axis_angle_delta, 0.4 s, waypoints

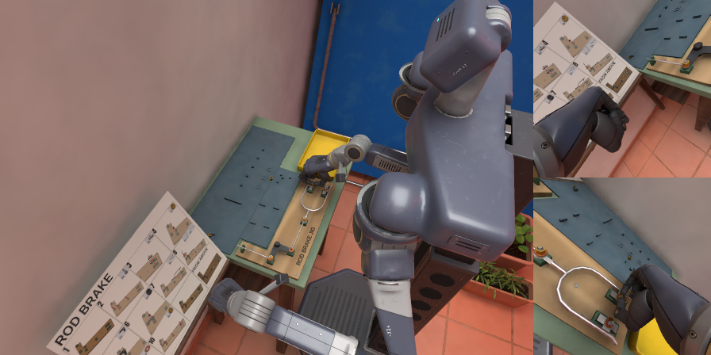R 311 -162 22, 4 0 -100, 99 10 4, 0, tips 18 35 106, 19 56 108, 6 44 69, -10 42 62, -21 41 56. L 361 338 66, -1 0 -100, -90 43 1, 0, tips 21 -44 80, 18 -47 124, 6 -44 74, -10 -40 66, -22 -39 60. Base. Camera 138 635 1005, 26 -59 -76, -92 -39 0

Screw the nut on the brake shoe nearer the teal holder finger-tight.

right position: 0.0 0.0 0.0; rotation: -0.95 0.16 -0.25 0.1; gripper: 0.4; thumb: -0.7 -0.1 0.0; index: 0.6 0.3 0.0; middle: 0.0 0.0 -0.1; ring: 0.0 0.0 0.0; little: 0.0 0.0 0.0
left position: 0.0 0.0 0.0; thumb: 0.0 0.0 0.0; index: 0.0 -0.1 0.0; middle: 0.0 0.0 0.0; ring: 0.0 0.0 0.0; little: 0.0 0.0 0.0
base: 0.0 0.0 0.0
